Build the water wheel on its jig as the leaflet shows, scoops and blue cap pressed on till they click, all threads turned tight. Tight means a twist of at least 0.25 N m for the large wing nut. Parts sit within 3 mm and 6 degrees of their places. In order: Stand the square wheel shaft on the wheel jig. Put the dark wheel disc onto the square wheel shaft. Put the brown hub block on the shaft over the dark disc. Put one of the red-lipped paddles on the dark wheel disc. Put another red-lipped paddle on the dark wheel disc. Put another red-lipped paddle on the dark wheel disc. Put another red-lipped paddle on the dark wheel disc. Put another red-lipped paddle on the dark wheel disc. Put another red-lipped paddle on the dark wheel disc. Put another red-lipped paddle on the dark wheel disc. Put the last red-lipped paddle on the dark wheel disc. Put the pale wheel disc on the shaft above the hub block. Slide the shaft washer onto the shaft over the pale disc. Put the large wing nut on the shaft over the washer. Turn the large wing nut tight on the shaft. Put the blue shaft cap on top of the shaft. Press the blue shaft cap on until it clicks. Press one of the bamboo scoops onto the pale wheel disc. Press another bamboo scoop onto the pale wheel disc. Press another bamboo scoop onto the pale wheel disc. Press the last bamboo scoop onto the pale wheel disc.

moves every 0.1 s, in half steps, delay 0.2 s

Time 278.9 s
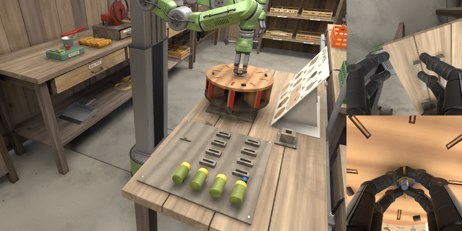C531 R575605528500600500532500595000t518494646i518507647m482507646r482494645e507557561 L631601678491599490569500428050t518533647i518467647m482467646r482533647e562552667

R498494500
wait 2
R498494500500530498500
R498494500500558498500
R498494500500570500500
R500494498500566500500
R500494498498540500500
R500494498498516500500
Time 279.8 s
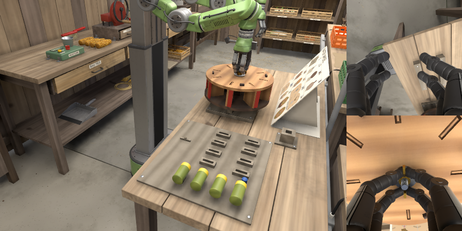C531 R575605528500600500562500579000t518494646i518507646m482508646r482494645e508559561 L631601678491599490569500428050t518533647i518467647m482467646r482533647e562552667

hold
hold
R500494498500546498500
R500494498500584498500
R500494498500564500500
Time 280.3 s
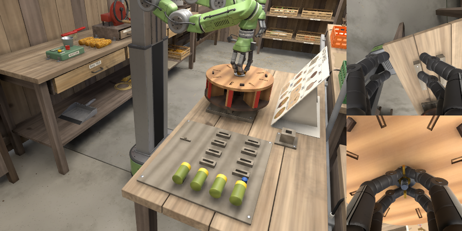C531 R575605528499600500575501566000t518494647i518507646m482508646r482494645e508560561 L631601679491599490569500428050t518533647i518467647m482467646r482533647e562552667

Ri500457466m500457467r500539469
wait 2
Rt500519490i500476486m500475486r500522487
Rt500499500i500499500m500499500r500501500
Ri500501500m500501500r500499500
Rt500499500i500501500m500501500r500499500
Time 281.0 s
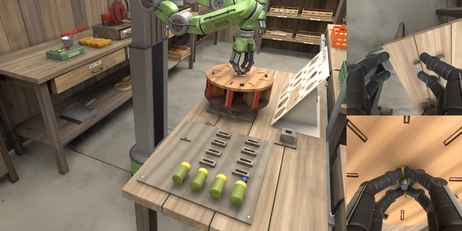C531 R575605528499600500595501532000t518492647i518506646m482508646r482494645e509562561 L631601679491599490569500428050t518533647i518467647m482467646r482533647e562552667

Rt500500499i500502499m500501499r500499499
Rt500499499i500502499m500502499r500499499
R496500501t500494499i500508500m500507500r500493500
Rt500494499m500506500
Rt500497500m500503501
